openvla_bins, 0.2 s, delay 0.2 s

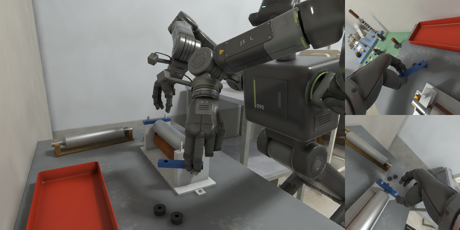R -31 -27 791, 0 96 28, -55 -24 80, 36, tips 15 22 124, 24 73 125, 6 73 125, -10 40 66, -21 39 59. L 47 103 487, -2 96 28, 15 -27 95, 11, tips 16 -34 124, 25 -60 125, 7 -60 125, -10 -42 56, -22 -41 51. Base. Camera 340, 0 -96 -27

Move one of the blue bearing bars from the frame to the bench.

128 137 131 129 132 129 96 128 128 128 128 128 128 128 128 128 128 128 128 128 128 128 124 151 119 127 156 139 0 128 128 128 128 128 128 128 128 128 128 128 128 128 128 128 128 128 128
